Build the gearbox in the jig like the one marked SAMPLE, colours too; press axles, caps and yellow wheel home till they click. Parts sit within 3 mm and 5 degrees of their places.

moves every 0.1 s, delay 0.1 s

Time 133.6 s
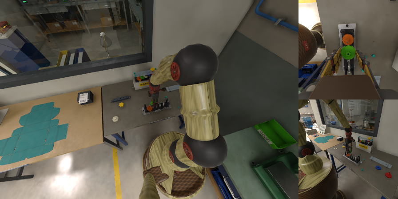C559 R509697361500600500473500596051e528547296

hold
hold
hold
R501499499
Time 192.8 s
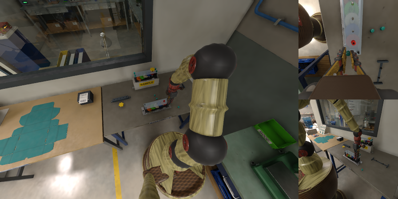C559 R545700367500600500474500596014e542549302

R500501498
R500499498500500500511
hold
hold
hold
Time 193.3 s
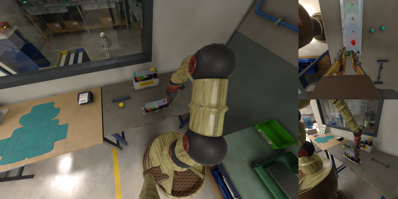C559 R545700367500600500474500597014e542549301

hold
hold
R500497500
R500490500
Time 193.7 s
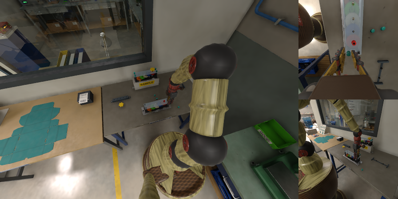C559 R545700366500600500474500596025e542549301

R502483499
R508479498
R515481497500500500505
R525491497
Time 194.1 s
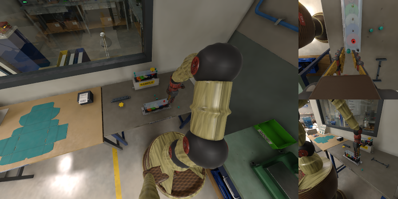C559 R548694366500600501474500596025e543546295

R533505497
R537518497
R537525497
R533529497500500500500
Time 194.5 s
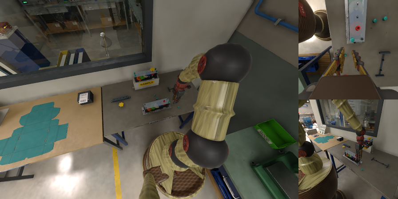C559 R563699365500600500474500596030e549549300

R528530496
R520528497
R513523497
R506515497
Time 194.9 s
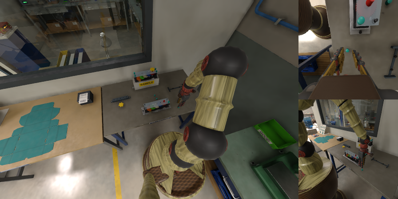C559 R572711364499600500474500596030e556555308

R501508499
R499503499
R499501499
hold
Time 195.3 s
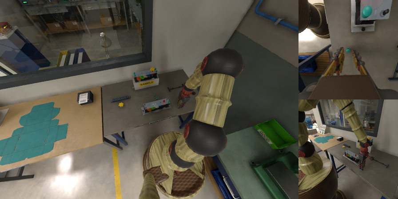C559 R573715364500600500474500596030e556557309

hold
hold
R500508499
R500516499
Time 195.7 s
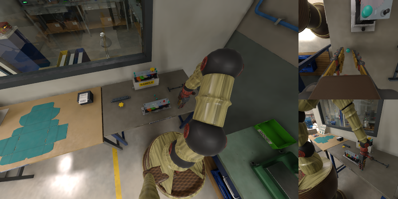C559 R573716364500600500474500596030e557558311

R500517499
R500510500
R500504499
hold
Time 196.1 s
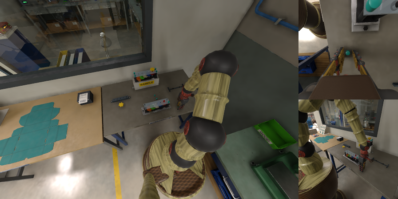C559 R573722364500600500474500596030e558561314

hold
R499498498500500500470
R499499499
hold
hold
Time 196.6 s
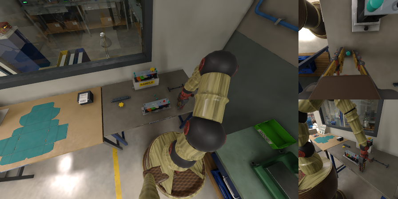C559 R573722364500600500474500596030e558561314

hold
hold
hold
hold
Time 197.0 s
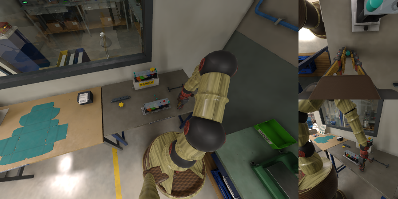C559 R573722364500600500474500596014e558561314

hold
hold
hold
hold
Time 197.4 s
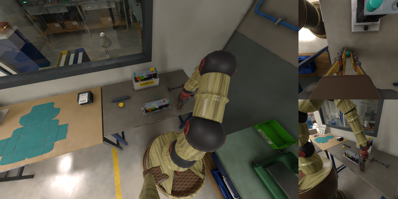C559 R573722364500600500474500596013e558561314

R499489499
R498479499
R494467500
R489460502
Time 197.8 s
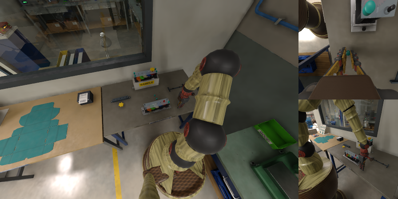C559 R572714364500600500474500596013e556557309

R481457506
R474459509
R467465511
R462471513
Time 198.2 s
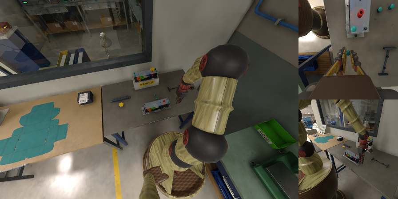C559 R560696369500600500474500596013e548549301

R459480514
R460488514
R468499511
R477507508
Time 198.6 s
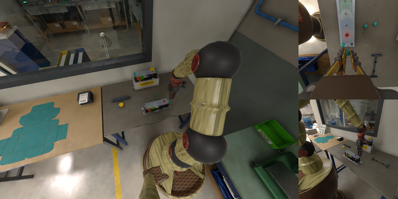C559 R545693375500600500474501596013e542548301

R488510503
R496508501
hold
hold
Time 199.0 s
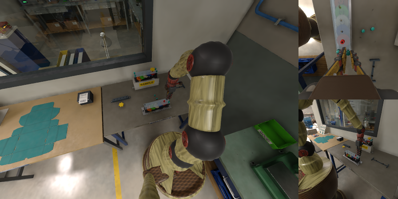C559 R543696376500600500474500596013e541549304

hold
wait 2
R500499499
hold
hold
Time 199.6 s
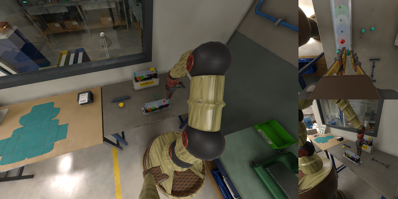C559 R543696376500600500474500596013e541549304

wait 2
R500501499
R500503498
R500505498
R500505499
R500504500
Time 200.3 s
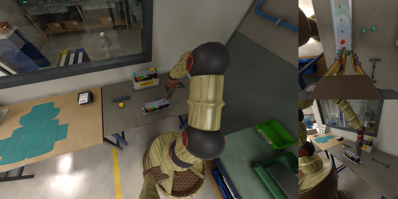C559 R543698375500600500474500596013e541551306

R500504499
R500504499
R500504498
R500505498
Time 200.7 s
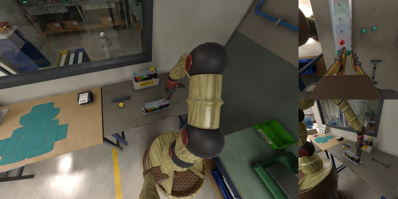C559 R543700376500600500474500596013e541551307

hold
hold
R500502498
R500501498500500500512
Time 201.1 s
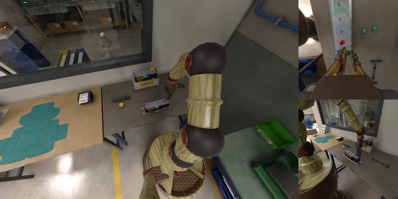C559 R543700376500600500474500596013e541552307

R500500498
hold
hold
hold
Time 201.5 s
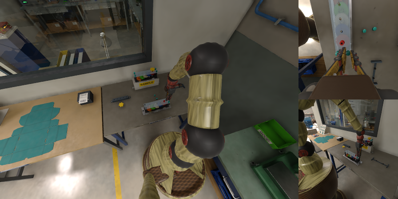C559 R543701376500600500474500596020e541552307

hold
R500497499
R500490499
R499481499
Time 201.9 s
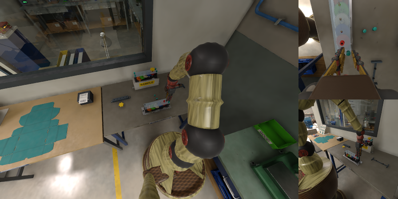C559 R543698375500600500474500596025e541551306

R496476501
R491478504500500499505
R481490510
R472502516500500500500
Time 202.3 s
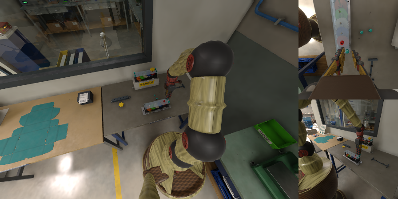C559 R538691379500600500474500596025e539548304

R468516519
R467525520
R470531516
R476533513
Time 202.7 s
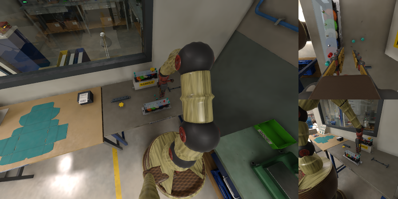C559 R524704387501600499474501596030e533556314

R484530508
R491525504
R497517501
R500510499
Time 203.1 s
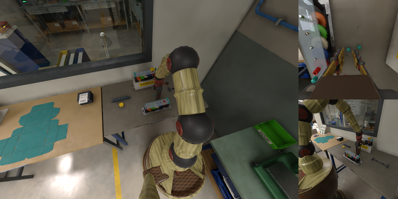C559 R520713389500600499474501596030e530563322

R501504500
hold
hold
hold
hold
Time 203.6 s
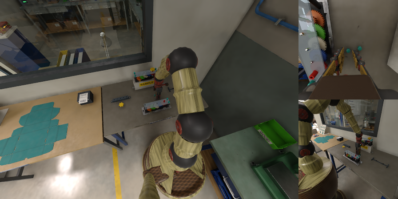C559 R520715389500600500474500596030e530564323

hold
R501499499
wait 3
R501507499
R501515500
R501516500
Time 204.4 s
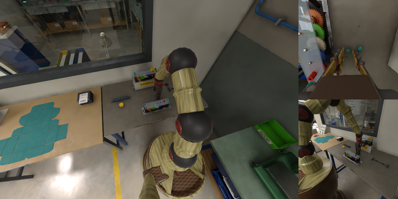C559 R520719390500600500474500596030e530566325

R501511500
R501505498
hold
hold
